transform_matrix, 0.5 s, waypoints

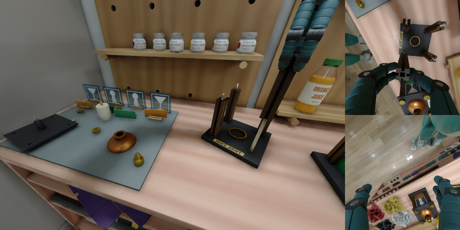R 270 -327 386, 0 0 -100, 0 100 0, 126, tips 0 -75 146, 12 74 147, -12 74 147. L 524 85 277, -4 -2 -100, 100 6 -4, 20, tips 0 19 145, 12 -18 147, -12 -18 147. Base. Head 45 32. Camera 172 63 318, 60 60 -53, 71 -71 0
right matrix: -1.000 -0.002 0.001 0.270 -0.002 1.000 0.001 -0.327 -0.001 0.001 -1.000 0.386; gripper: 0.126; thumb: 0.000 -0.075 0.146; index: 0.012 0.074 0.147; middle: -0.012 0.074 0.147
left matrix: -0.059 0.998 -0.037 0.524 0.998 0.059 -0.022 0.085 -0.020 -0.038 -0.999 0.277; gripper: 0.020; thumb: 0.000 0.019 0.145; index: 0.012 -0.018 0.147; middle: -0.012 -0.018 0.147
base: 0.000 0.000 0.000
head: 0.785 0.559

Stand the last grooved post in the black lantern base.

left matrix: -0.059 0.998 -0.037 0.524 0.998 0.058 -0.022 0.085 -0.020 -0.038 -0.999 0.207; gripper: 0.006; thumb: 0.000 0.006 0.141; index: 0.012 -0.009 0.143; middle: -0.012 -0.009 0.143
head: 0.783 0.559
